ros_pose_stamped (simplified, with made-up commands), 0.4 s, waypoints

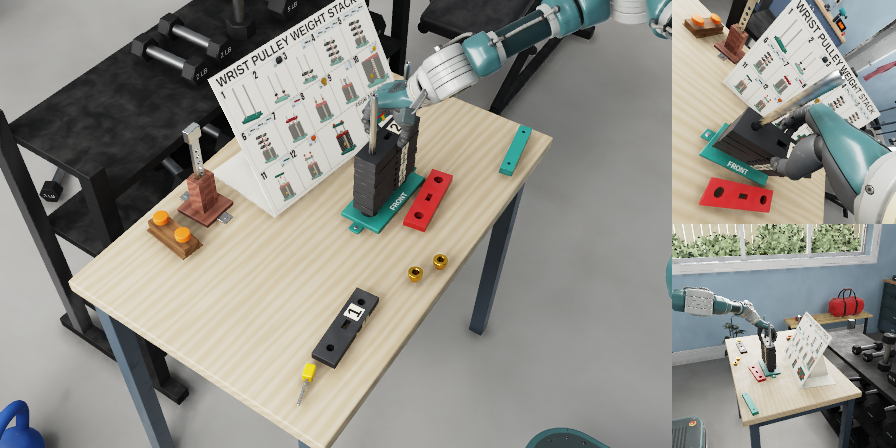R 640 -136 171, 1 -10 -100, 100 1 1, 40, tips 15 21 124, 24 76 125, 7 76 126, -10 43 55, -22 41 51. Base. Camera 112 784 1108, 38 -54 -75, -82 -58 0
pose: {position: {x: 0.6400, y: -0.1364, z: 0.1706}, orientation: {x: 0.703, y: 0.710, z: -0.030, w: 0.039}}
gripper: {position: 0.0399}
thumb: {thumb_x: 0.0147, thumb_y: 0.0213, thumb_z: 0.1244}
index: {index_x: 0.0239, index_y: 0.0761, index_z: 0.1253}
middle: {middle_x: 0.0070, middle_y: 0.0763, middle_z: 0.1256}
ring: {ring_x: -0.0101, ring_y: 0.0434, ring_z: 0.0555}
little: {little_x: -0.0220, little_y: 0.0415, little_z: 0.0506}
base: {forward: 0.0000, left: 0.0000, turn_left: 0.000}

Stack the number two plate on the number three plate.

pose: {position: {x: 0.6415, y: -0.1358, z: 0.1708}, orientation: {x: 0.704, y: 0.708, z: -0.033, w: 0.045}}
gripper: {position: 0.0251}
thumb: {thumb_x: 0.0179, thumb_y: 0.0552, thumb_z: 0.1124}
index: {index_x: 0.0217, index_y: 0.0598, index_z: 0.1223}
middle: {middle_x: 0.0061, middle_y: 0.0588, middle_z: 0.1201}
ring: {ring_x: -0.0103, ring_y: 0.0437, ring_z: 0.0553}
little: {little_x: -0.0213, little_y: 0.0415, little_z: 0.0516}
base: {forward: -0.0002, left: 0.0002, turn_left: 0.001}
